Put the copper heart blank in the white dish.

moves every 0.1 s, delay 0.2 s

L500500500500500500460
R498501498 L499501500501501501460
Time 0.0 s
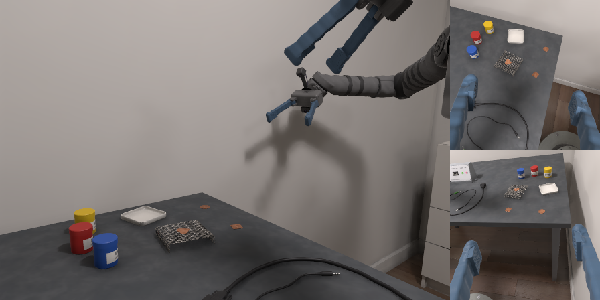C511 R545525529443543430422500563124e664497589 L533489404445571544567507574124e588482304

R496501495501500500500 L498502500502502502460
R492503491 L496504501504504503500
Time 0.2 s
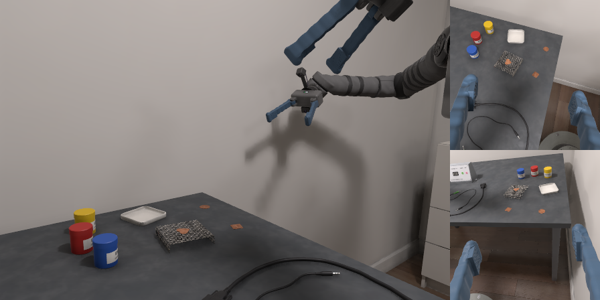C511 R544525529443543430422500563124e664497589 L533489404445571544568507573124e588482304

R488504488502500501500 L495505501506505504500
R484506485503501501500 L493507502508507505460
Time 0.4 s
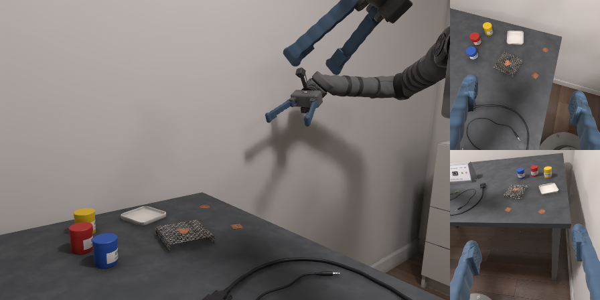C511 R544525528443544430422499563124e663498589 L532489404445570546569506572108e591482303

R481507481503501501500 L492508502510509507460e546471477
R479507478503501501500 L492510503511511508460e551445477
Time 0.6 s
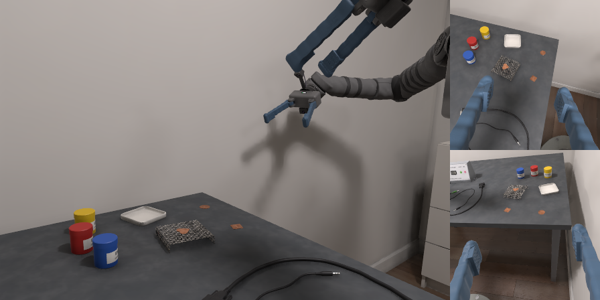C511 R541526525443544431422498563124e660501588 L531490404445566551571505570084e596482300

R478507476504501501500 L492510505512512508460e547430484
R477508476504501501500 L491509505513512508460e535439491
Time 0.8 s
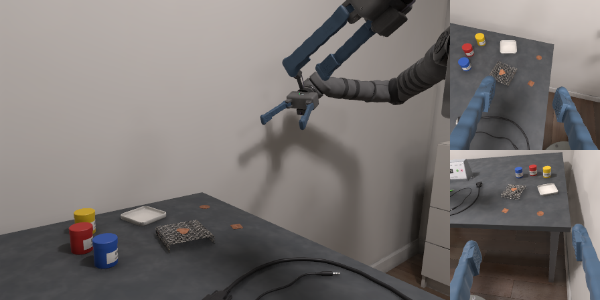C511 R538528522442545432423496563124e656504587 L530492404446561558575505566058e604475296

R475508473504501501500 L490512505515513508468
R473509472504501501500 L488514505516513509500
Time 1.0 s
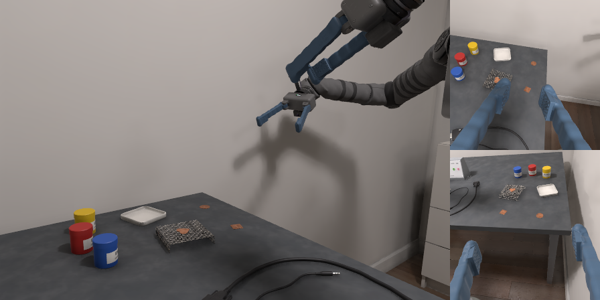C511 R534529517442546433423494563124e651507586 L529494405448555565580504560024e611464294

R474509473505501502500 L486514504515511509500
R476508475 L486514503514509509500
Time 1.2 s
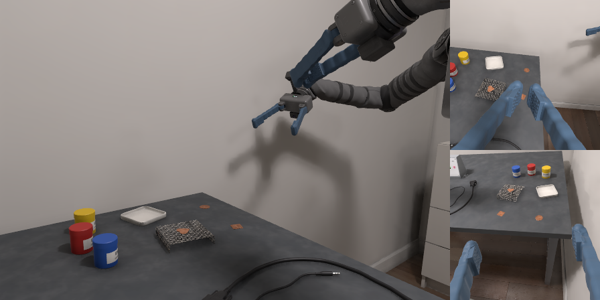C511 R530531513441547434423493563124e646510583 L527496407451546574584502554008e613461294

R478507477504502501500 L487515504513509507500
R479506478504502501500 L487519506513509506500
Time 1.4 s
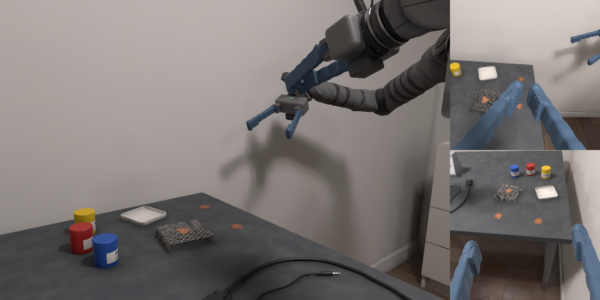C511 R526532508441548436423490563124e641513581 L525499407454538580587503549008e612464294

R479507477504502501500 L486522508513509506500
R478508476504501501500 L483528511513506505500
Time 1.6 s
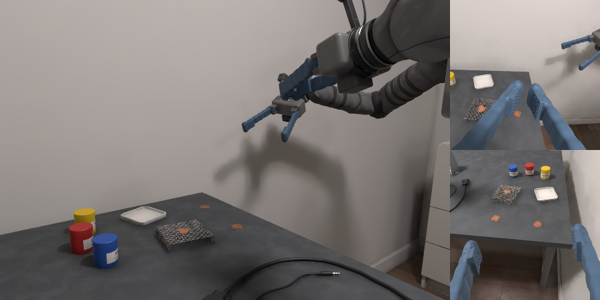C511 R521533503439550438424488564124e636515579 L522503408458528586590502543008e610469294

R475508474504501501500 L477537515511501502500
R473510471505501501500 L472547518509494498500
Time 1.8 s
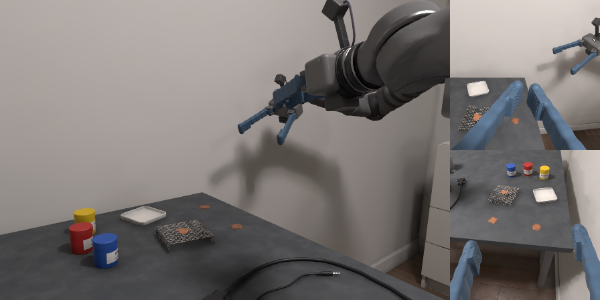C511 R518534500439550439425487564124e632517576 L520506409460522589592502540008e607475296

R471510469505501502500e466518472 L470553520504488494500
R470510468505501502500e467524465 L471554519501483491500
